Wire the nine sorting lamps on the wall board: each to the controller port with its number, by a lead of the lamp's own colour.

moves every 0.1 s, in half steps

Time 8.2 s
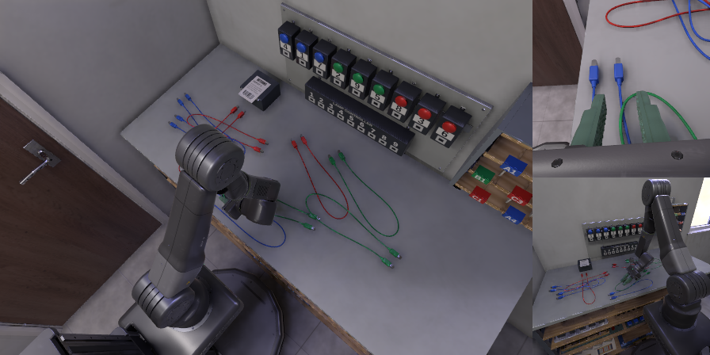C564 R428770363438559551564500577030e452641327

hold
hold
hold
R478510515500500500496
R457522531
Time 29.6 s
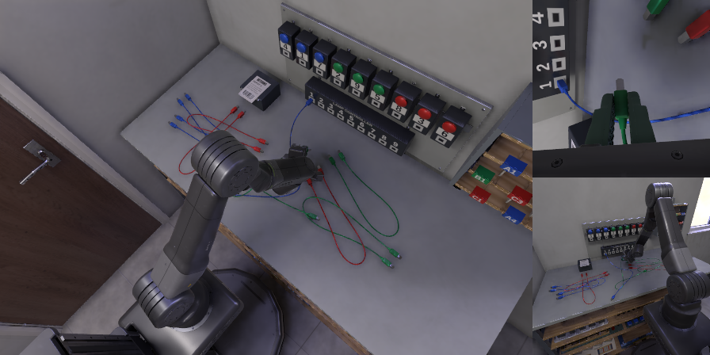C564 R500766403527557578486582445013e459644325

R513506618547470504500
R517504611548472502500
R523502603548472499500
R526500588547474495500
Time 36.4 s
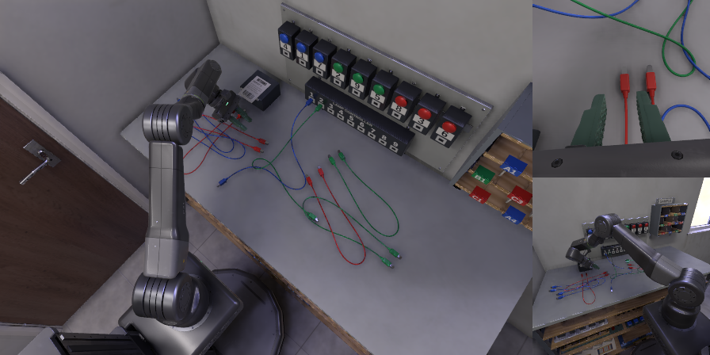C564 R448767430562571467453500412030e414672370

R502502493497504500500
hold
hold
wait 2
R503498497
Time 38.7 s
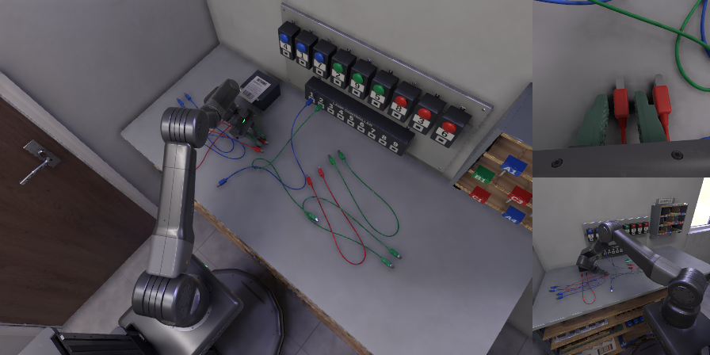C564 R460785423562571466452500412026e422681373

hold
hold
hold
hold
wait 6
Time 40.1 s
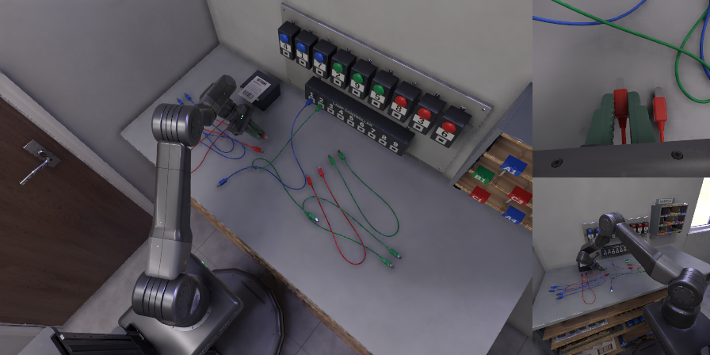C564 R460775424564573478459508409013e421668367

R525436501539468505500
R530444497541470506500
R538452495539472508500
R544460492541474509500
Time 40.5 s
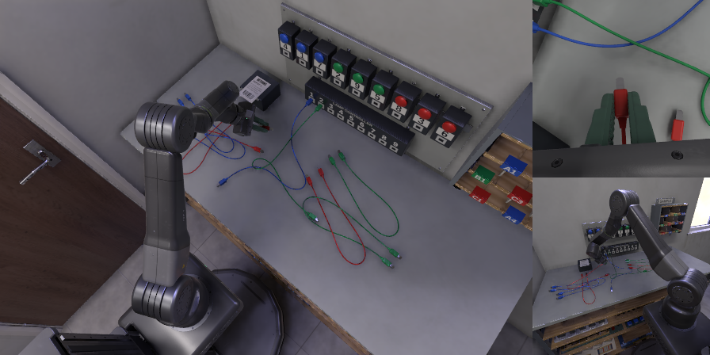C564 R467763424562577515480534408013e424648351

R550468490541478509500
R554476488539480510500
R557486489538480512500
R560492489538482512500
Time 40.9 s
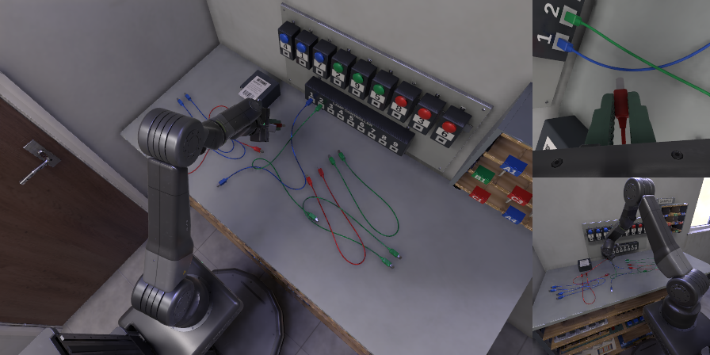C564 R479758422551573546490559420013e433640339

R563500489538484512500
R564508490539484513500
R564516493539482513500
R567516499539482513500
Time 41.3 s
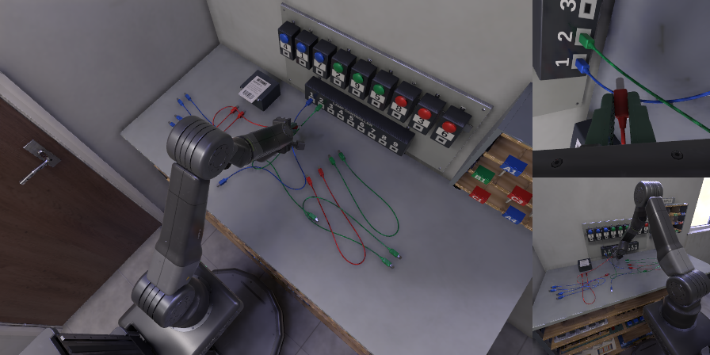C564 R493760420537560571492578438013e449644334

R563518504540480512500
R562520509542478511500
R560518516546476509500
R556514522548474505500
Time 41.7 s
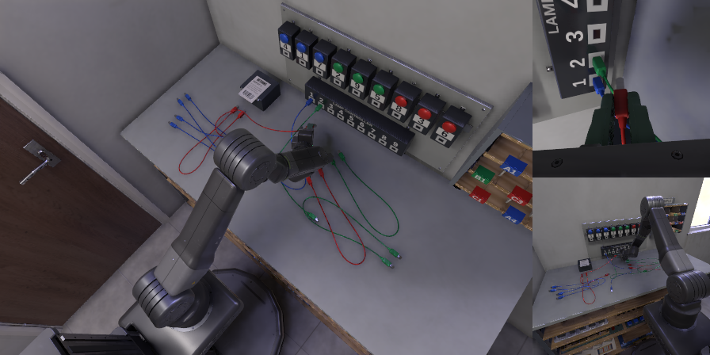C564 R507764422519537591492593464013e468659334

R548508526545472499500
R540502529543472496500
R527498527536474495500
R516496521527480494500
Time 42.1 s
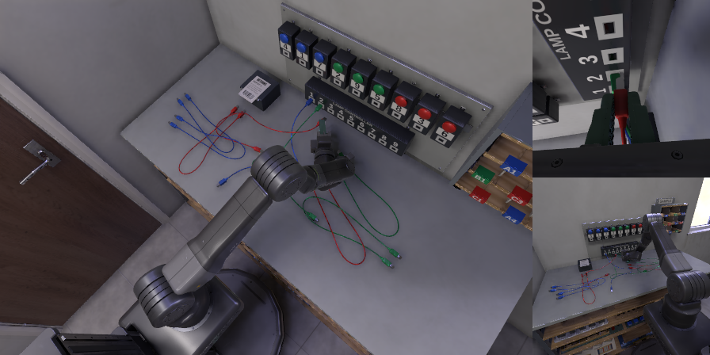C564 R516766428501509600497600491013e482681335

R507494510514490495500
hold
hold
hold
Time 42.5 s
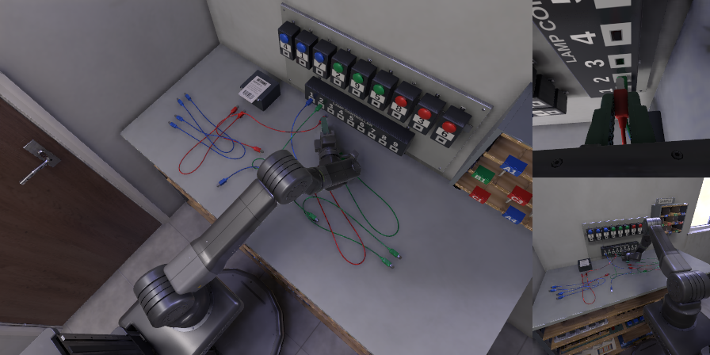C564 R518765430495500600500600500013e484685336

hold
hold
R497500500
R496500501
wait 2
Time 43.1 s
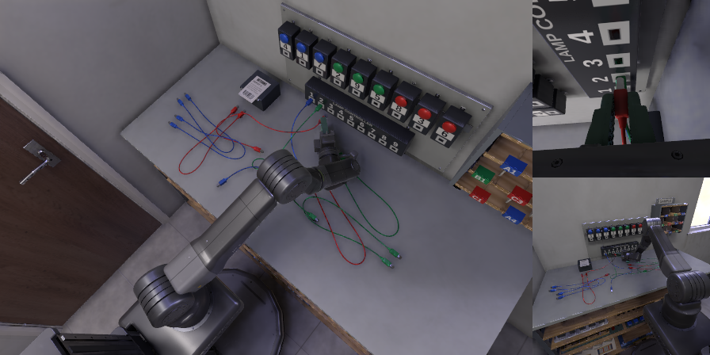C564 R517766430495500600500600500013e484685336

hold
R509498510503498500500
R519498521
R517500519
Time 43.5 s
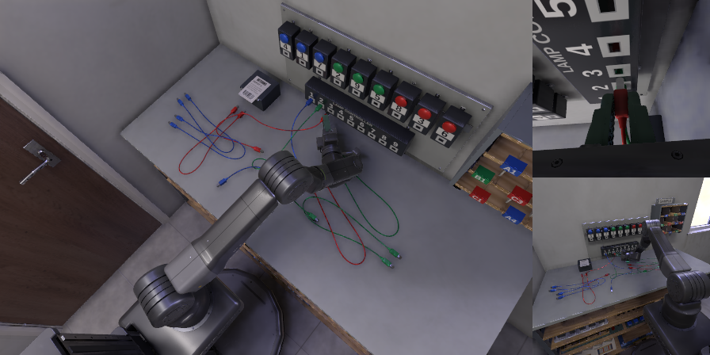C564 R520766433494499600500600501013e485688337

R512496513
R509496510
R511498512
R512498513
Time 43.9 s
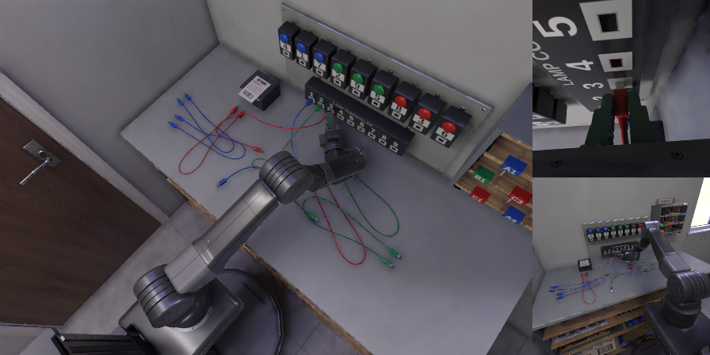C564 R522765436493499600500600501013e485690337

R515498516
R513498515
R515498516
hold
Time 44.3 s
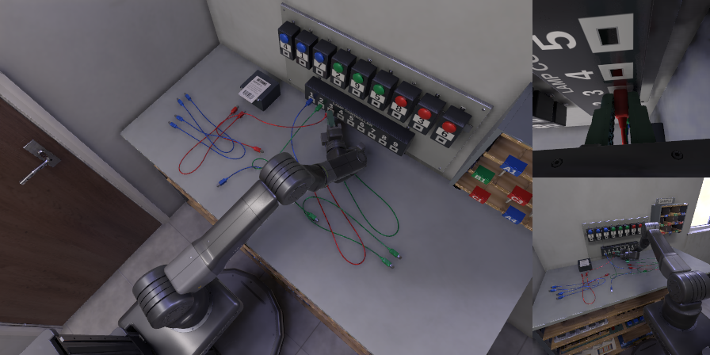C564 R523765437492499600500600501013e485692338

hold
R505498506
R503498503
R499498499
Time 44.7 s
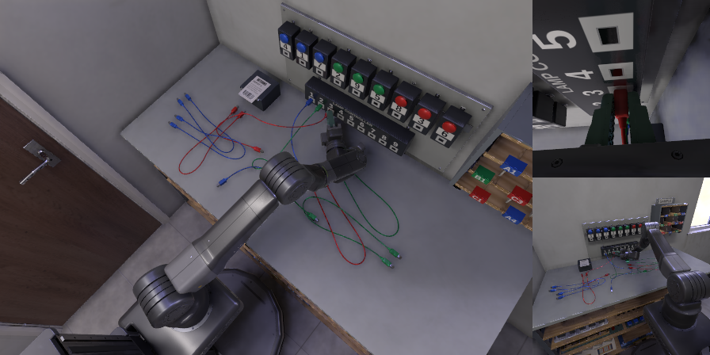C564 R523765437493499600500600501013e485692338

R497498497
R496498496
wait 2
R497498497500500500517
hold
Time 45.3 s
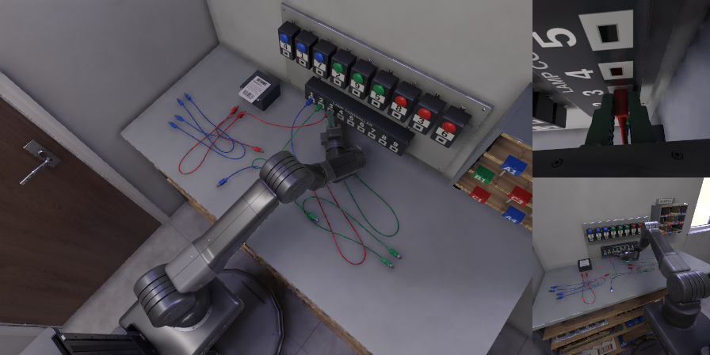C564 R523765437494499600500600501013e485691338

R497498500
R499498493
R500498465
R500498432499498499500
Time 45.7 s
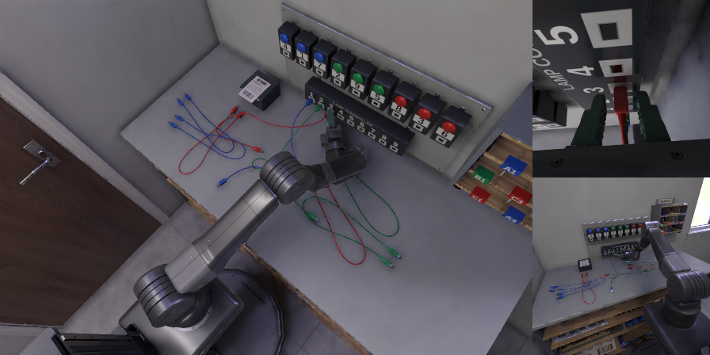C564 R523766434494499600500600501030e486690336

R492494410492498494500
R476492408482496489500
R438482438475488482500
R402474473470478473500
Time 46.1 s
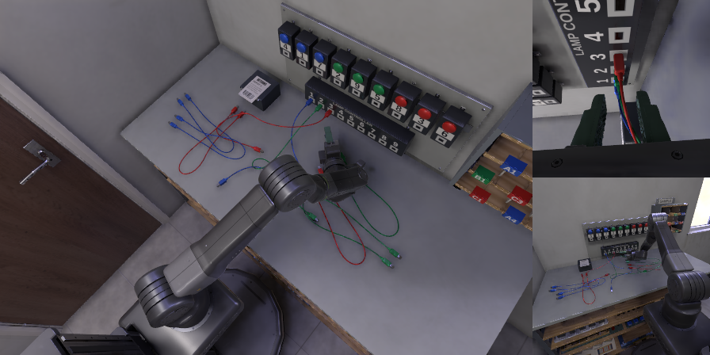C564 R520764417492509599506599492030e485676328

R384470503473474470500
R380472517479472473500
R381476527483470475500
R382476531487470474500
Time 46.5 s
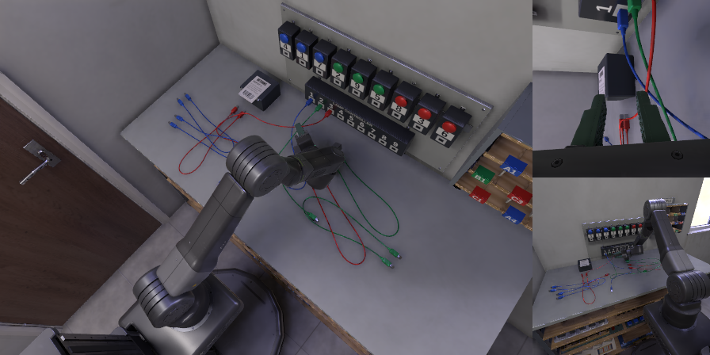C564 R492758419476531592532592477030e470659332

R382478534490470474500
R384482535491470476500
R386484538493470474500
R388486540496468474500
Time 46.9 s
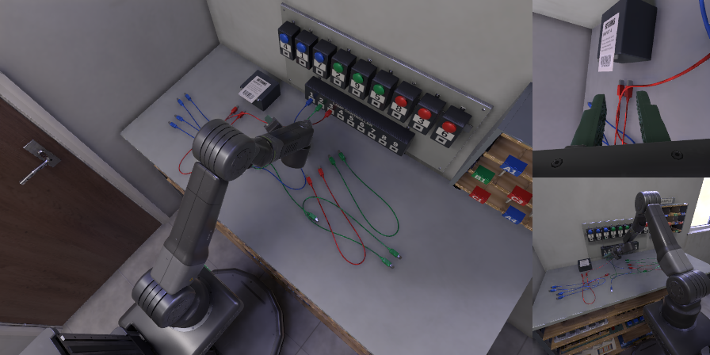C564 R467754427463543582554582481030e454651338

R388488540498468474500
R389492541501468475500
R390494543503468476500
R390496543503470476500
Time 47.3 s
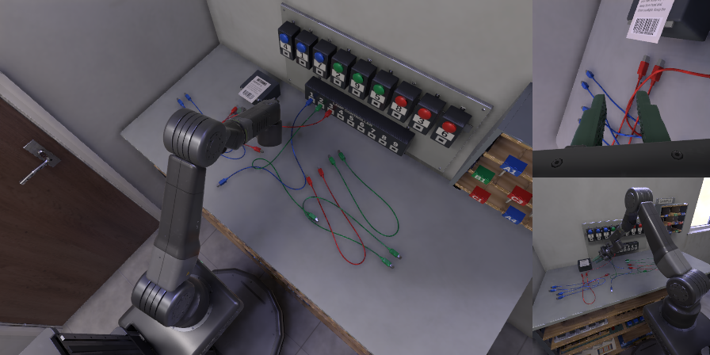C564 R443753437453551572572570497030e440648344

R390498543506470473500
R393500543506470473500
R395506544507470475500
R394508547508470473500
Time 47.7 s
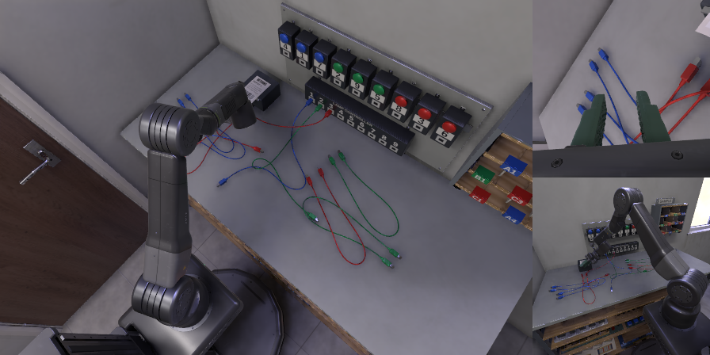C564 R419753447449558563582554517030e426649351

R394510547513470472500
R397512547513470472500
R400520548514470471500
R403524548516470470500
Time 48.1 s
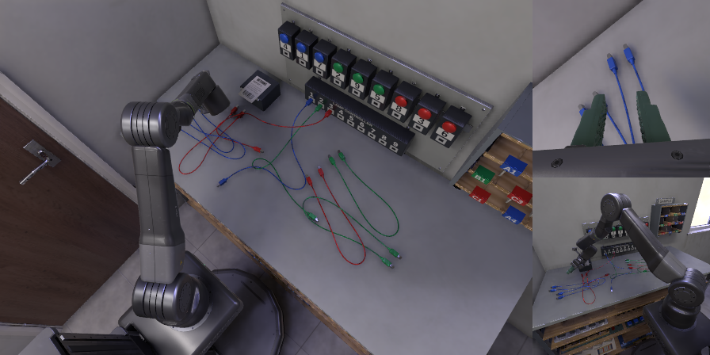C564 R396757458448564556585533541030e412654358

R413532547516472467500
R426534543519474467500
R448532531517480471500
R469526520511486476500
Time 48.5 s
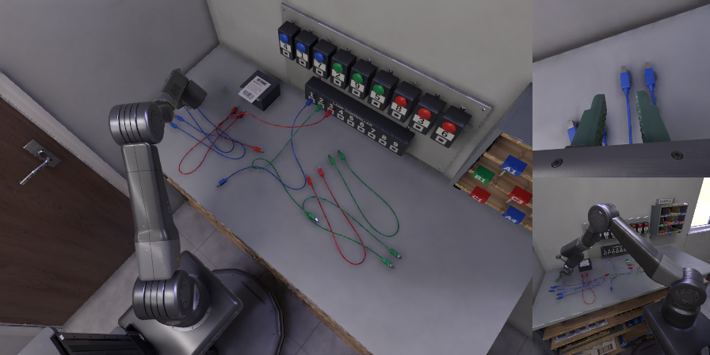C564 R380765468453569555580506560030e399662364

R487512509506492486500
hold
hold
hold
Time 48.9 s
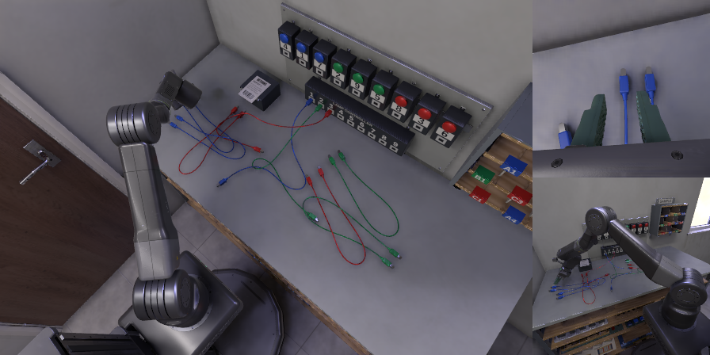C564 R378766469456571555578500563030e397663365

hold
hold
R502498496
R503498494
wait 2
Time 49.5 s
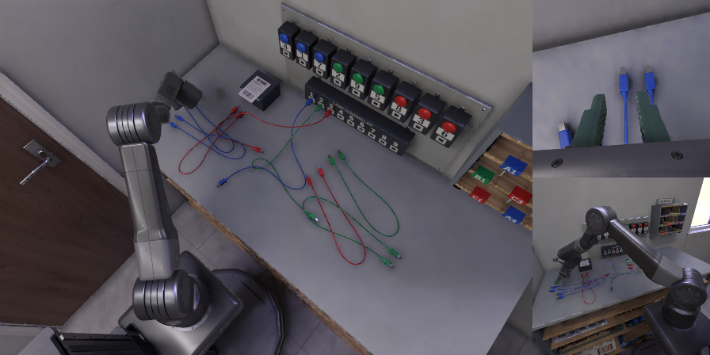C564 R378767469456571555578500563030e398663365

hold
R480528523500500500496
R464556546500502500500
R464566546
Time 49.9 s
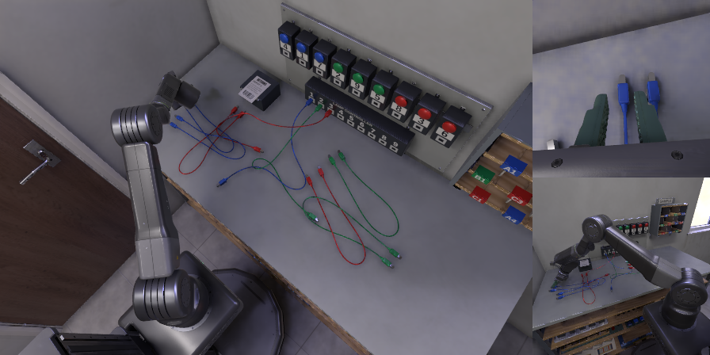C564 R373775476456571555578500562026e395671370

R474552531
R488540516
R493532507
R496522501
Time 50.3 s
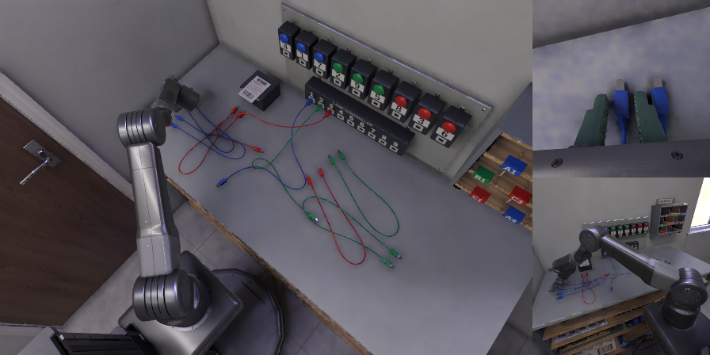C564 R371784479456571555578500562026e393681374

R499512499
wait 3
R500498497500500500474
hold
hold
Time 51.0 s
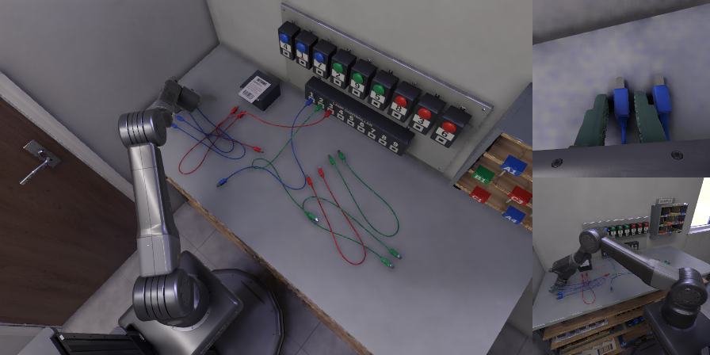C564 R371785479456571555578500562026e392683375

hold
hold
hold
hold
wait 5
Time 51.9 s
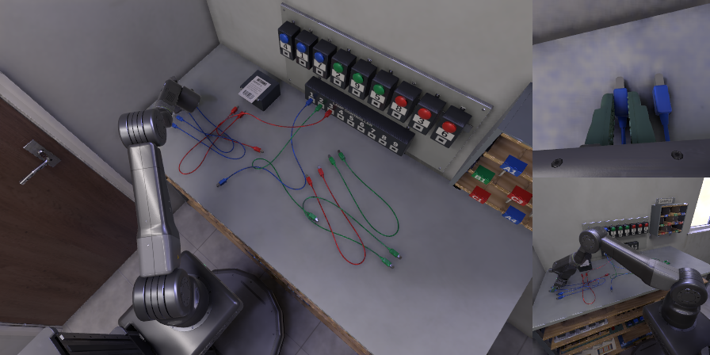C564 R371785479456571555578500562013e392683375

R500462497500502506500
R506424495498506513500
R529402482492514524500
R551402467487520533500
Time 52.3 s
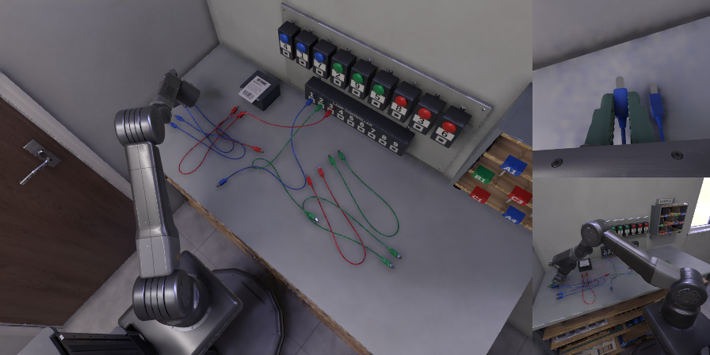C564 R373772478453568556581510557013e396674371

R571410457487522536500
R583422452487524533500
R592436449487524531500
R596446445487524528500
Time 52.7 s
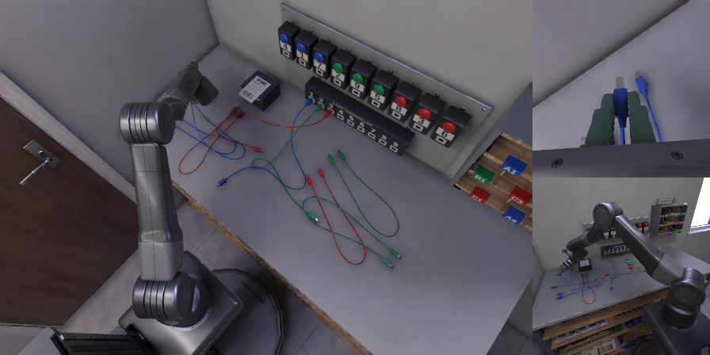C564 R390755468447561559585536540013e409659362

R600454444489524526500
R603460444490524525500
R606470444490526525500
R606478444492528526500
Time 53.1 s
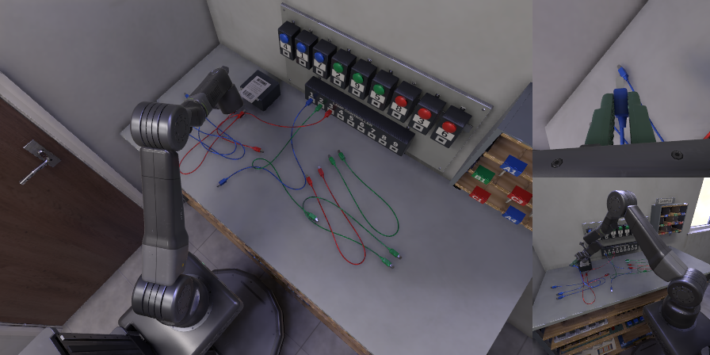C564 R413747456447555565581555520013e422650353

R609484444493528525500
R609488444493528525500
R609494444493528525500
R610498446496528525500
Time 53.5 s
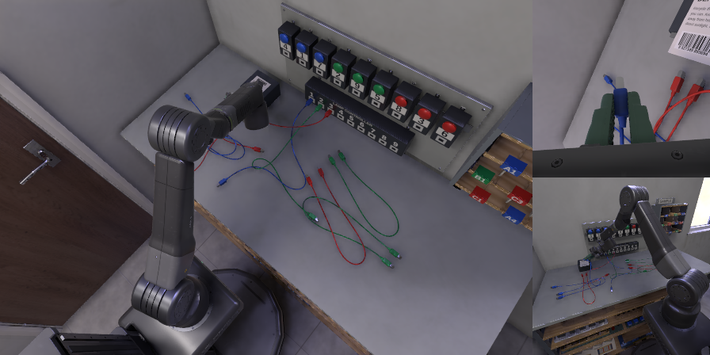C564 R437745445452549573571570500013e435646345

R612504447499528525500
R613510449499530525500
R613514452499530525500
R613520452502530526500
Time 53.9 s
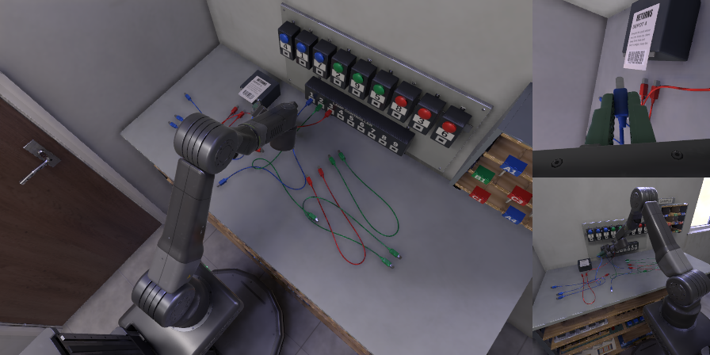C564 R462747434461541582554583485013e449648339

R611526453504528526500
R611528456504528526500
R611530461506528524500
R611534464509528524500
